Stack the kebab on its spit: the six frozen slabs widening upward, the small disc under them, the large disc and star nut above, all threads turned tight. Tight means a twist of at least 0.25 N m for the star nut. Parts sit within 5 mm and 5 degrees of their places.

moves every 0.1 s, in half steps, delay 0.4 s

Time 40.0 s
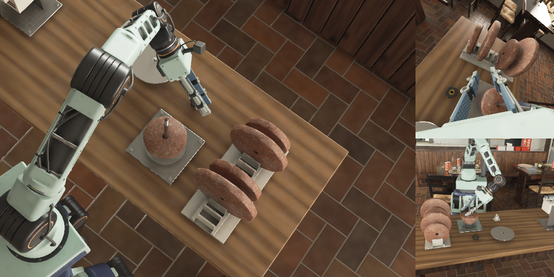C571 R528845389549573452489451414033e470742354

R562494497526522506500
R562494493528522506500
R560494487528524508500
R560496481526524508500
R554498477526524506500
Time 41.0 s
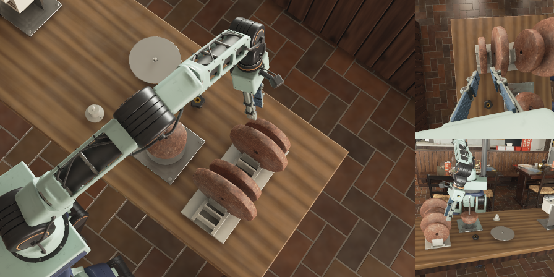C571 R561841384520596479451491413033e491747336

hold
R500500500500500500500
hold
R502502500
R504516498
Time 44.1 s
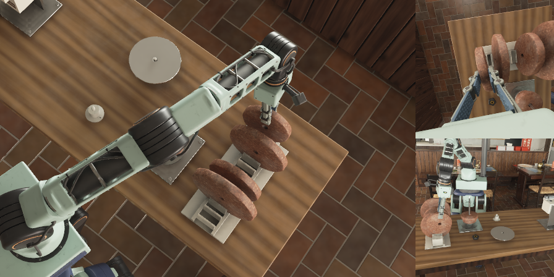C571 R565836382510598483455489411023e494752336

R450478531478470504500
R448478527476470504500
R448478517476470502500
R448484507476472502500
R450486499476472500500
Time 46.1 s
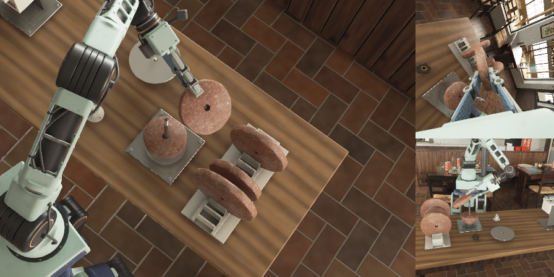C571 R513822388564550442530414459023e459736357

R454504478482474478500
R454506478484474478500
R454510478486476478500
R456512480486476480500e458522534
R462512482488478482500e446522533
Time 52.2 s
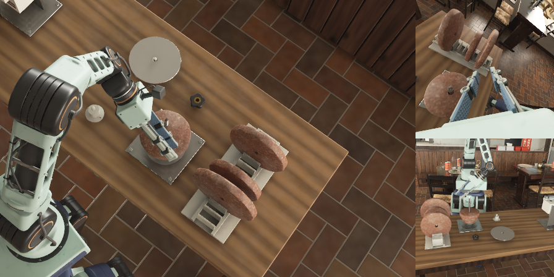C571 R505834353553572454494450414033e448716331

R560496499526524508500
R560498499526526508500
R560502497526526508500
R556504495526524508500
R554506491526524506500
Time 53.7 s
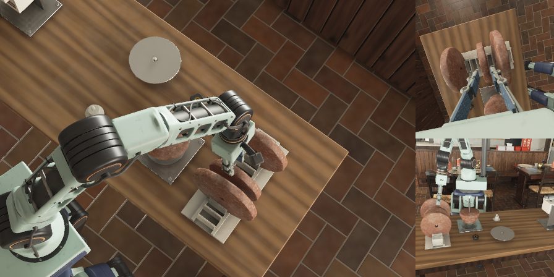C571 R543836343514599490441500419033e469720314

R504530498
R506540496
R506542496
R504544496
R506542496
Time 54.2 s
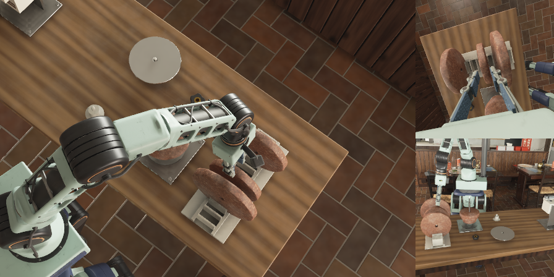C571 R544839343514598490442500419033e471721314

R506536496
R504528496
R502514498
hold
R500500500
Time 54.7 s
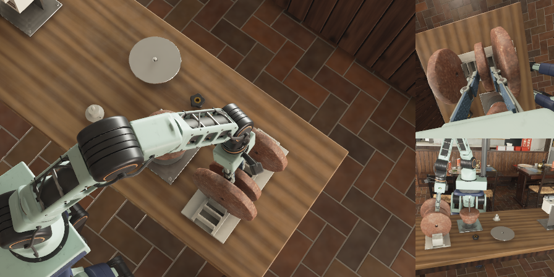C571 R545850342514599490442500419033e476725316

R500500500500502500486
hold
hold
hold
hold
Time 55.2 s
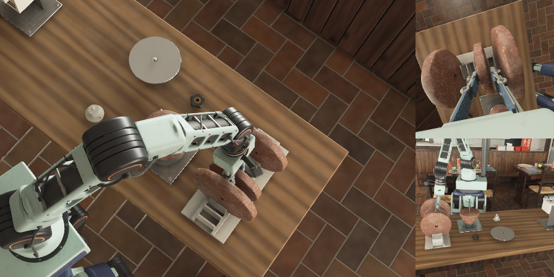C571 R546852342514598490441500419032e477726317

hold
R500500500500500500495
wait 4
R500486500
R498470502
R500446502
R496432504500498500500
R492436510494490504500
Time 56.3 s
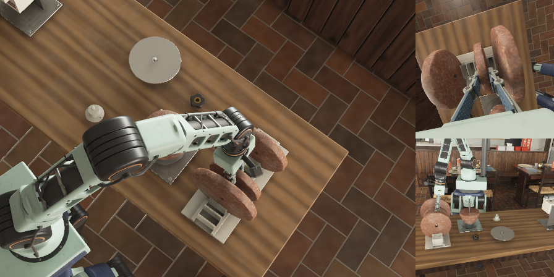C571 R545852342513599489441499419022e477726317

R488452522488480508500
R484464536484474510500
R478472544482472512500
R473476550480470512500
R471478550480470510500
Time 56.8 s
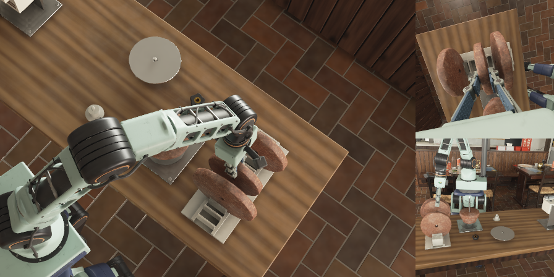C571 R544837344511598486447494415022e472722315

R469478550478468508500
R467480548478468506500
R468482546478470506500
R468482542478470506500
R468482538478472504500
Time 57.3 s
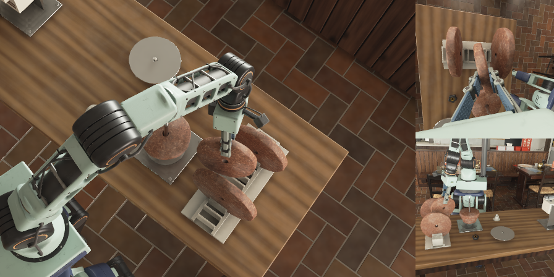C571 R537831357507595470474472407022e473726325

R464482534476470502500
R464484530476470500500
R464484526476472498500
R464484522474472498500
R464486518474472496500
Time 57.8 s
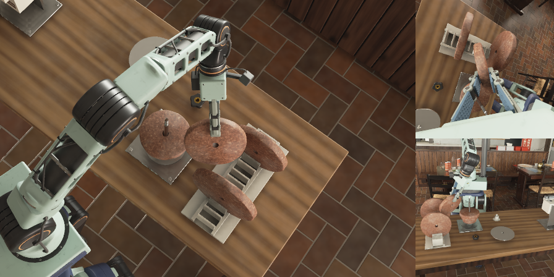C571 R528827368514587453502452412022e471729336

R464488512476472494500
R462488510476472494500
R462488508476472492500
R462490508476472490500
R462490504476472488500
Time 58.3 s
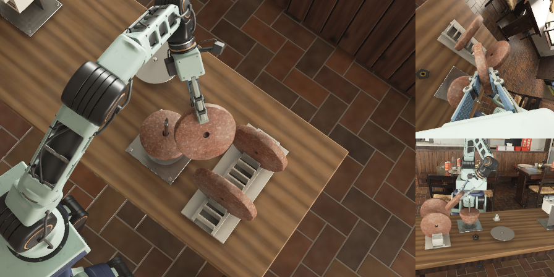C571 R519824374532573440522433429022e465730345

R462492504476474488500
R462492504476474486500
R462494504478472484500
R462494502480472484500
R462496500480474484500
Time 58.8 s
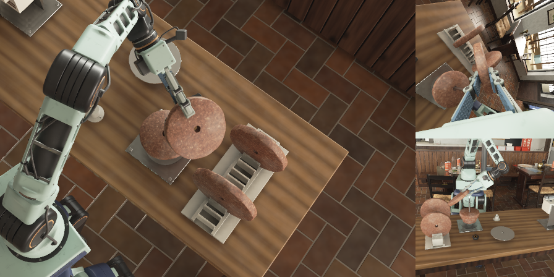C571 R509821376555556438530417452022e456729350

R462500500482474482500
R464502500482474480500
R464504500484472478500
R464508500484472478500
R464510500486474478500
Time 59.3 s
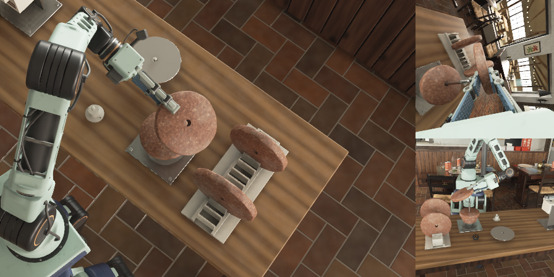C571 R499821376578535448526406476023e447730355

R466514500488476480500
R470514498490478480500
R474512498490480482500
R480512498492484486500e464526530
R486508498496488490500e462518522
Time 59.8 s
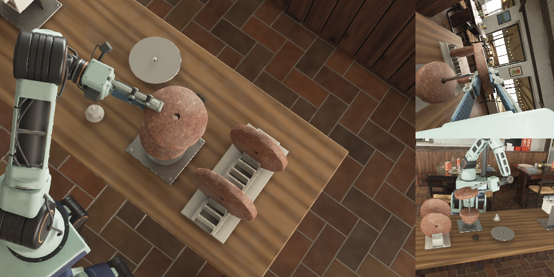C571 R489824377594512468511401494023e439735364

R492502498498494494500
hold
R500498500
hold
hold
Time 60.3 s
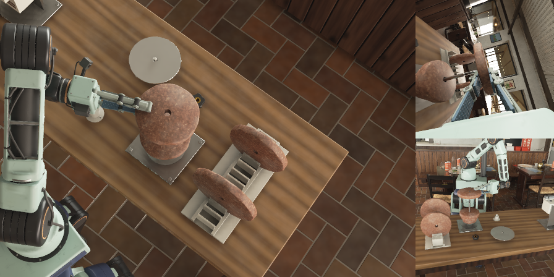C571 R484827376598501482501400500023e431741371

R500508498500500500500
R502520496502500504500
R506538496502500508500
R508554498502500510500
R504562500500500506500
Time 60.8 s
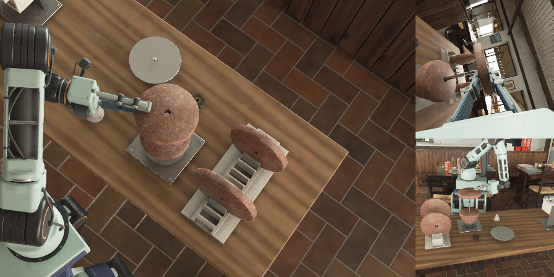C571 R484827376598502481502400500023e431741371

R500568500
R498566500
R494560500
R496544500
R498532500502498502510
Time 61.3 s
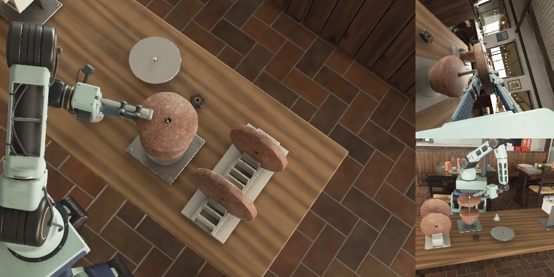C571 R485842376598509481509400499022e433750376

R500516500502500502507
R498504500500500498500
hold
hold
hold
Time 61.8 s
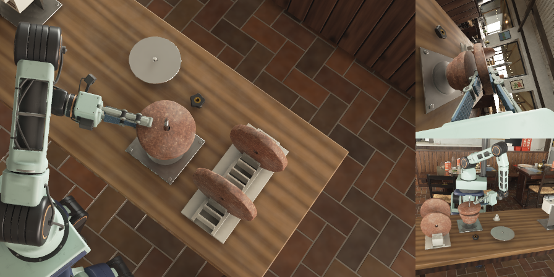C571 R484853376598511482511401498022e432759381

R500500500
hold
hold
R482502502
R464506506
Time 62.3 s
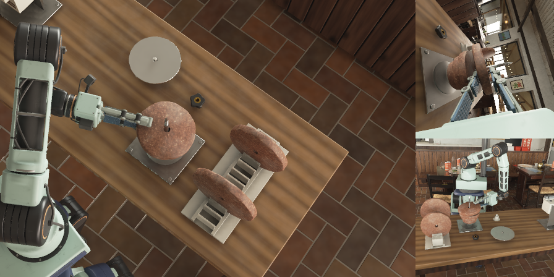C571 R484853376598510482509400498030e432760382

R460512508
R466514508
R474518504
R478516504500500500500
R474508506502502502500
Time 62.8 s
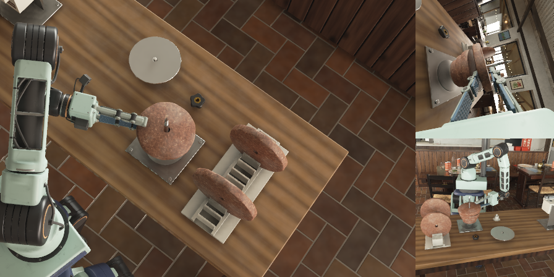C571 R478855377598509482509400498030e429762383

R468494508504504502500
R474476508512510504500
R490462506518518508500
R508452506522524510500
R520448506524526510500
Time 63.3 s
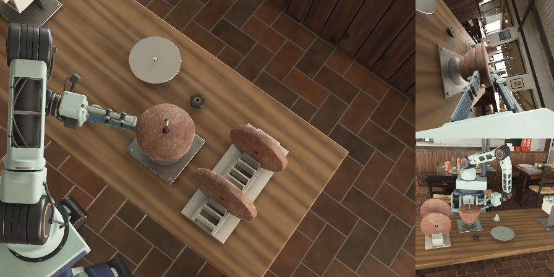C571 R471857379597510480510401496030e425765384

R530448504526526508500
R536450502526526508500
R542454500524526510500
R546456498524526510500
R552456499526526508500
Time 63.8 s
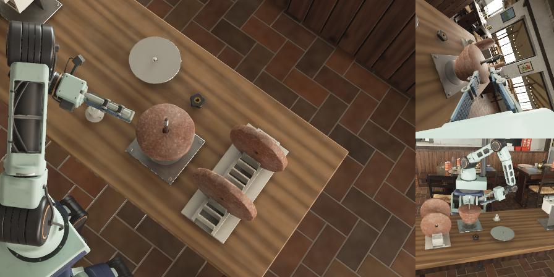C571 R473845380590524464515405473030e433748375

R552462499526526508500
R554464497524526508500
R556468497524526510503
R558476495526526510500
R560482493526524508500
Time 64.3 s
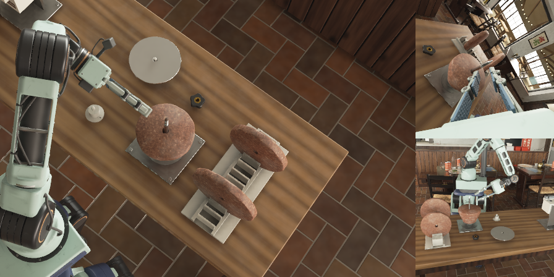C571 R486833380577542451513416448030e443733361

R562486491526524508500
R560492489526524510500
R562496487526524510500
R564498487526524510500
R564500487526526510500
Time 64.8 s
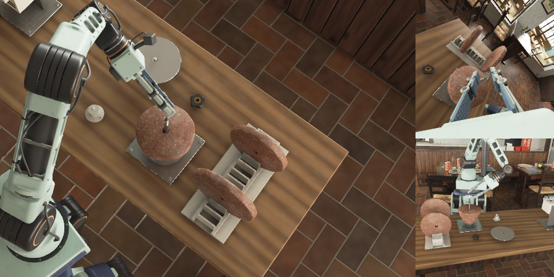C571 R502827378559561447505431427033e451726350

R562502485526524508500
R562504485526524508500
R562504485526524510500
R564506485526526510500
R564506485526524510500
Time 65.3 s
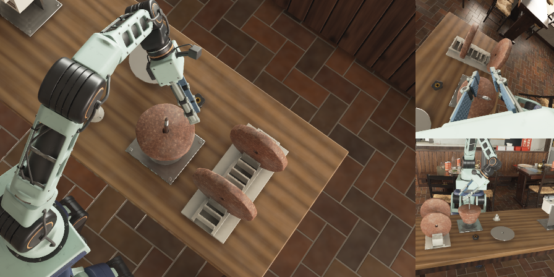C571 R519826374540578452491451413033e459724341

R562506485526524508500e542510464
R562504485528524508500
R564506483528526510500
R564506485526526510500
R564508485526524510500
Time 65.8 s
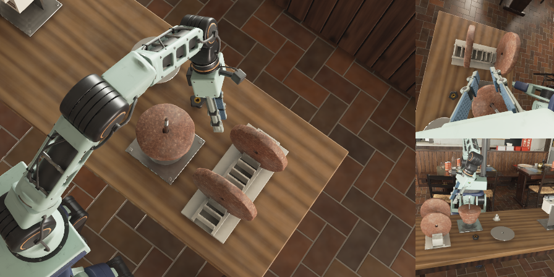C571 R536828370522591465474471408033e470726333

R562506485526524508500
R560504485526524508500
R556506487524522508500
R548506489520518506500
R536504490514514504500
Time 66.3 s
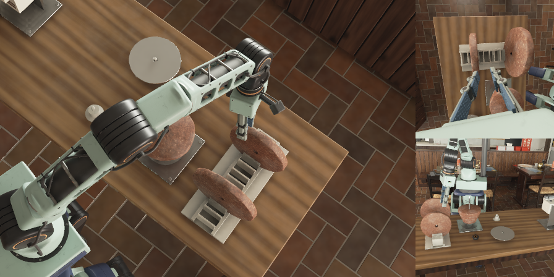C571 R553829365507599485454490412033e483732324

R518500496508508502500
hold
hold
hold
R500516502
